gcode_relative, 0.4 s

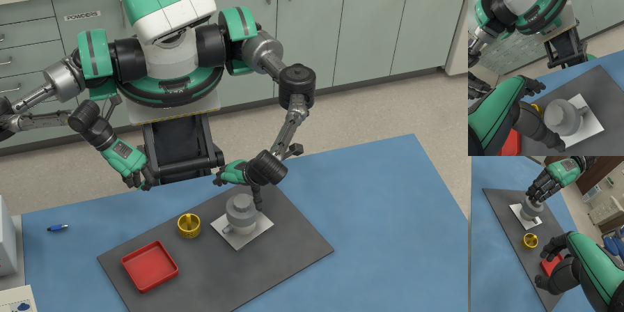R 450 -158 1029, 1 0 -100, 64 77 1, 33, tips 15 23 125, 24 70 125, 6 71 125, -10 40 66, -21 39 60. L 533 93 1006, 0 -1 -100, 90 43 0, 96, tips 15 12 123, 21 -106 124, 4 -106 125, -12 -107 122, -28 -104 102. Base. Camera 1546 -167 2294, -65 15 -74, 24 97 -1

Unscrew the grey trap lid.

T2 G91 G1 X0.1 Y-3.3 Z-33.3 A0.4 B-0.3 C-0.1 S85.8
T2 M100 (thumb) 0.0 -15.5 3.2
T2 M100 (index) 0.0 7.5 2.2
T2 M100 (middle) 0.0 4.7 0.0
T2 M100 (ring) 0.0 3.0 0.0
T2 M100 (little) 0.0 2.0 1.0
